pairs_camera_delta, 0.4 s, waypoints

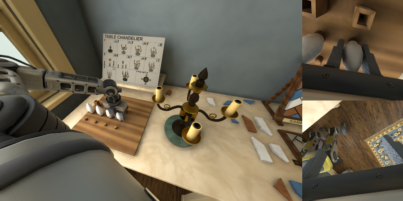R 439 150 -57, 0 72 69, 80 41 -43, 110. L -179 97 581, 0 72 69, 96 20 -21, 33. Base. Head 36 44. Camera 510, 0 -72 -69

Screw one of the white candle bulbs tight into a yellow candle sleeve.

L: position x=+0 y=-10 z=-10 rotation rx=-0.3 ry=+0.3 rz=+0.3 grip=-6
